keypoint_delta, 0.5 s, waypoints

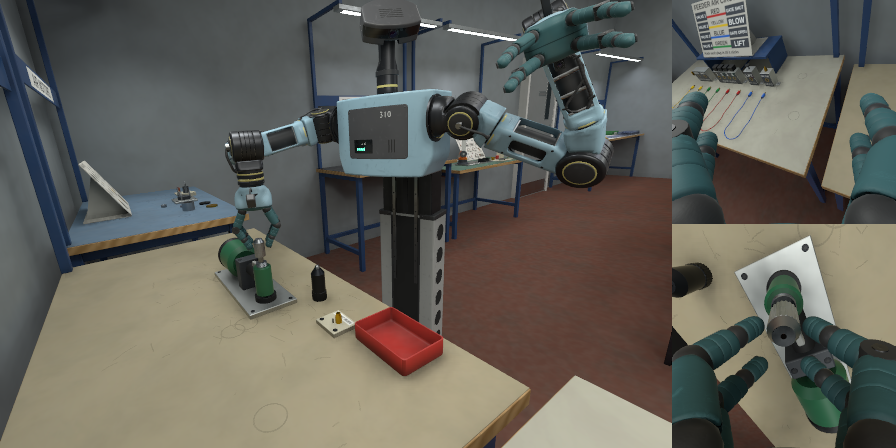R -199 242 743, 0 100 0, -98 0 -20, 28, tips 19 -22 131, 19 22 131, -19 22 131, -19 -22 131. L 307 -83 488, -41 34 -85, -81 30 51, 112, tips 19 66 131, 19 -66 131, -19 -66 131, -19 66 131. Base. Camera 399, -2 27 96, 100 6 0

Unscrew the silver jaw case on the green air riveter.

R517500495484500460515500540t500501500i500500500m500500500r500500500 L500500500500500500500500500 B500500500
